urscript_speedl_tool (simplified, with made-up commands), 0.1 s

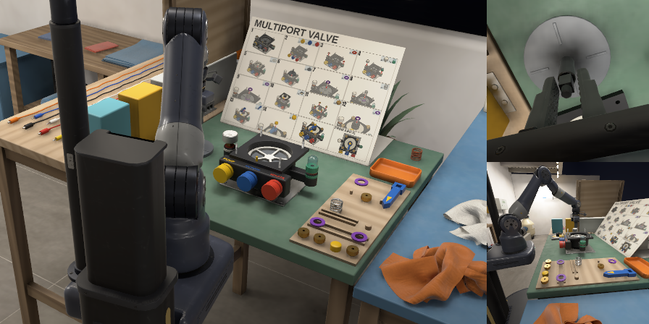R -114 794 1662, 0 100 0, 85 0 -52, 24. Base. Camera 870, 2 48 88, 100 -4 0

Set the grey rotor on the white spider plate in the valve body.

speedl(in_tool([0.000, 0.000, 0.000, 0.00, 0.00, 0.00]), a=5)
rq_move(255)
set_base([0.000, 0.000, 0.00])
